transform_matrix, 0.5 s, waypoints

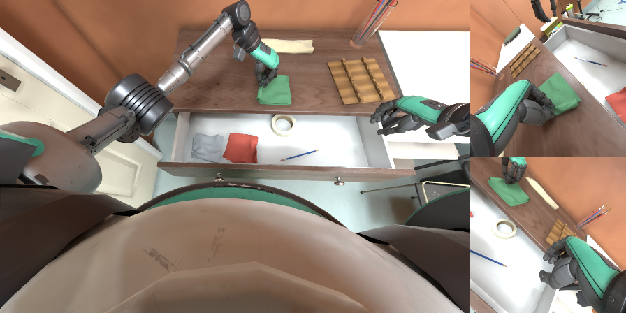R 374 -393 231, 5 2 -100, 96 28 5, 22, tips 15 28 124, 21 65 125, 4 65 125, -12 66 122, -27 68 109. L 547 -52 186, -1 0 -100, 0 100 0, 0, tips 15 -37 126, 21 -52 126, 4 -51 126, -12 -47 122, -28 -49 109. Base. Head 6 66. Camera 93 6 642, 33 4 -94, 10 -100 -1
right matrix: -0.284 0.958 0.048 0.374 0.959 0.283 0.017 -0.393 0.003 0.051 -0.999 0.231; gripper: 0.022; thumb: 0.015 0.028 0.124; index: 0.021 0.065 0.125; middle: 0.004 0.065 0.125; ring: -0.012 0.066 0.122; little: -0.027 0.068 0.109
left matrix: -1.000 -0.003 -0.010 0.547 -0.003 1.000 -0.003 -0.052 0.010 -0.003 -1.000 0.186; gripper: 0.000; thumb: 0.015 -0.037 0.126; index: 0.021 -0.052 0.126; middle: 0.004 -0.051 0.126; ring: -0.012 -0.047 0.122; little: -0.028 -0.049 0.109
base: 0.000 0.000 0.000
head: 0.099 1.149

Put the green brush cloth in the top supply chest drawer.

right matrix: -0.284 0.958 0.048 0.374 0.959 0.283 0.017 -0.393 0.003 0.051 -0.999 0.230; gripper: 0.023; index: 0.021 0.066 0.125; middle: 0.004 0.066 0.125; ring: -0.013 0.065 0.122
left matrix: -1.000 0.003 -0.003 0.546 0.003 1.000 -0.005 -0.080 0.003 -0.005 -1.000 0.306; thumb: 0.016 -0.053 0.120; index: 0.020 -0.044 0.123; middle: 0.004 -0.048 0.124; ring: -0.013 -0.047 0.121
